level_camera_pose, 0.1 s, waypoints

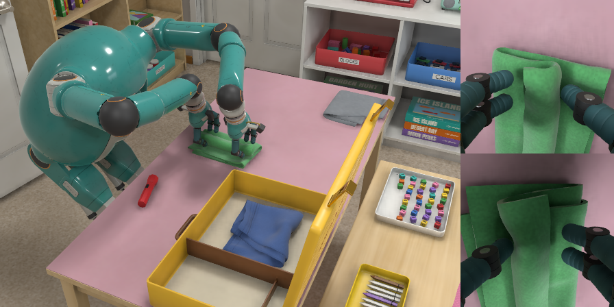R -82 934 1426, 19 92 33, 43 -38 82, 41, tips 0 -30 146, 12 29 146, -12 29 146. L 33 932 1359, 19 92 34, -43 39 -81, 41, tips 0 30 146, 12 -28 147, -12 -29 146. Base. Camera 978, -1 58 82, 100 1 0
R479734607519592533543462582041t500500500i500500500m500500500 L508733590519592534457539419041t500500500i500500500m500500500 B500500500

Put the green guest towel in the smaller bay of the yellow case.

R479734606516594529544467583039i500498500m500499500 L508733589517594530456534417039i500501500m500501500
